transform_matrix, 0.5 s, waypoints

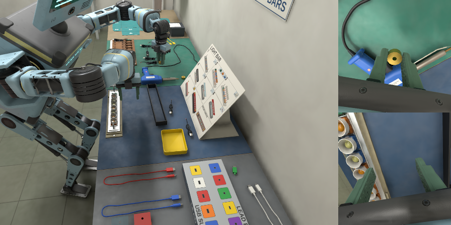R 430 -34 86, -1 0 -100, 96 29 -1, 68. L 533 332 91, 0 0 -100, 82 -57 0, 23. Base. Camera 692 -895 770, -6 75 -66, 99 11 4
right matrix: -0.286 0.958 -0.005 0.430 0.958 0.286 -0.002 -0.034 -0.001 -0.006 -1.000 0.086; gripper: 0.068
left matrix: 0.572 0.820 -0.001 0.533 0.820 -0.572 0.001 0.332 0.000 -0.001 -1.000 0.091; gripper: 0.023
base: 0.000 0.000 0.000

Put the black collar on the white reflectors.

right matrix: -0.314 0.949 0.002 0.580 0.949 0.314 -0.002 -0.069 -0.002 0.001 -1.000 0.084
left matrix: 0.572 0.820 -0.001 0.533 0.820 -0.572 0.001 0.332 0.000 -0.002 -1.000 0.091; gripper: 0.017
